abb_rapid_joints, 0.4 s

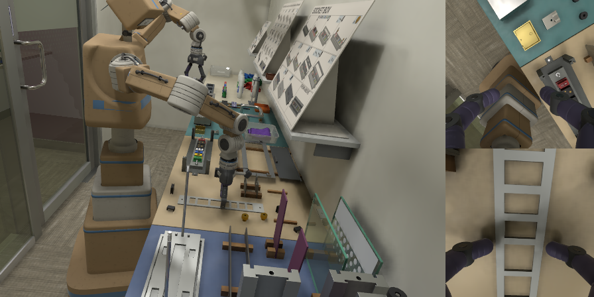R joints 99 58 -125 92 -62 3 -133, 365 -454 10, -1 0 -100, -24 -97 1, 56, tips 0 -36 135, 0 36 135. L joints 145 29 -122 115 -68 40 -54, 346 235 283, 0 0 -100, 71 -70 0, 45, tips 0 31 146, 0 -31 146. Torso joints 472. Base. Camera 76 -1330 627, 26 88 -40, 96 -24 12
T_ROB_R: MoveAbsJ [99.3,58.5,-125.2,92.4,-61.5,2.7,-132.8], vmax, fine, tool0;
T_ROB_R: g_MoveTo 55.6;
T_ROB_R: Set_thumb [0.0,-36.5,135.4];
T_ROB_R: Set_index [0.0,35.7,135.5];
T_ROB_L: MoveAbsJ [145.1,28.7,-122.1,114.6,-67.9,39.8,-54.0], vmax, fine, tool0;
T_ROB_L: g_MoveTo 45.4;
T_ROB_L: Set_thumb [0.0,31.3,145.9];
T_ROB_L: Set_index [0.0,-30.7,146.5];
Set_torso [472.3];
Set_base [0.0,0.0,0.0];

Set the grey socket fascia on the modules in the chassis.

T_ROB_R: MoveAbsJ [97.3,58.1,-125.3,91.5,-59.6,2.0,-133.0], vmax, fine, tool0;
T_ROB_R: g_MoveTo 45.5;
T_ROB_R: Set_thumb [0.0,-32.2,131.5];
T_ROB_R: Set_index [0.0,31.1,131.9];
T_ROB_L: g_MoveTo 45.2;
T_ROB_L: Set_thumb [0.0,31.4,145.9];
T_ROB_L: Set_index [0.0,-31.2,146.5];
